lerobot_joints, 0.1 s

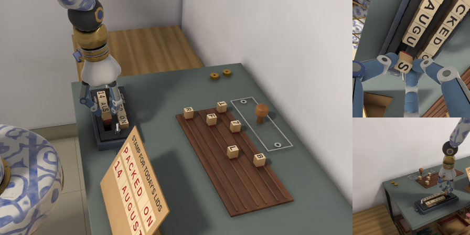R joints -43 20 -3 129 -11 25 51, 358 223 880, 14 -1 -99, 99 -3 14, 15, tips 0 -29 147, 8 5 148, -8 5 147. Torso joints 526. Base. Camera 270 -631 1499, 23 76 -61, 96 -27 3
{"j1.pos": -42.8, "j2.pos": 20.4, "j3.pos": -2.8, "j4.pos": 129.1, "j5.pos": -10.6, "j6.pos": 25.2, "j7.pos": 51.3, "grip.pos": 11, "thumb_x.pos": 0.0, "thumb_y.pos": -28.7, "thumb_z.pos": 146.9, "index_x.pos": 7.8, "index_y.pos": 4.8, "index_z.pos": 147.8, "middle_x.pos": -7.7, "middle_y.pos": 5.3, "middle_z.pos": 146.8, "t1.pos": 526.5, "forward.pos": 0.0, "left.pos": 0.0, "turn_left.pos": 0.0}

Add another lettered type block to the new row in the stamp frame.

{"j1.pos": -42.6, "j2.pos": 21.7, "j3.pos": -2.7, "j4.pos": 129.5, "j5.pos": -10.4, "j6.pos": 23.2, "j7.pos": 51.3, "grip.pos": 0, "thumb_x.pos": 0.0, "thumb_y.pos": -22.9, "thumb_z.pos": 145.0, "index_x.pos": 5.5, "index_y.pos": -0.1, "index_z.pos": 145.9, "middle_x.pos": -6.8, "middle_y.pos": 3.1, "middle_z.pos": 146.2, "t1.pos": 526.5, "forward.pos": -0.1, "left.pos": 0.2, "turn_left.pos": 0.0}
